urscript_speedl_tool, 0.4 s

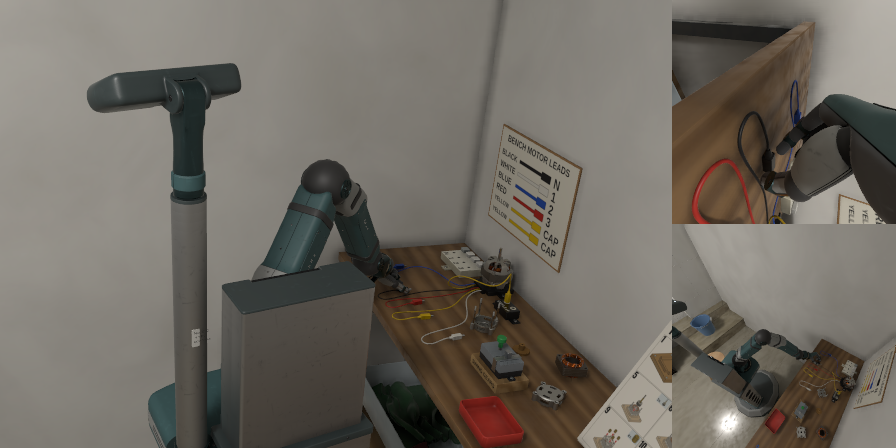R 244 925 1708, 74 64 21, -27 0 96, 14, tips 15 26 124, 15 67 125, 6 43 74. Base. Camera 943, 3 40 91, 100 -7 0

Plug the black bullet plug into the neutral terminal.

speedl(in_tool([0.005, 0.000, 0.003, 0.00, 0.00, 0.00]), a=5)
rq_move(237)
set_thumb([0.000, 0.015, -0.002])
set_index([0.001, -0.011, -0.002])
set_middle([0.000, 0.000, 0.000])
set_base([0.000, 0.000, 0.000])
